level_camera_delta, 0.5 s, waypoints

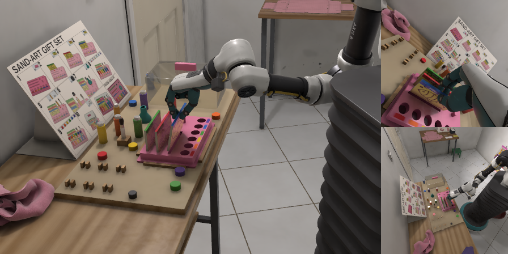R -57 566 1107, -24 96 14, -93 -27 25, 2, tips 15 39 124, 24 55 125, 6 55 125, -10 43 56, -22 42 51. Base. Camera 1541, -2 48 88, 100 5 0

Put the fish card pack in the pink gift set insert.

R504506499501498500498t501510496i499495498m500494497r500500500l500500500 B500500500
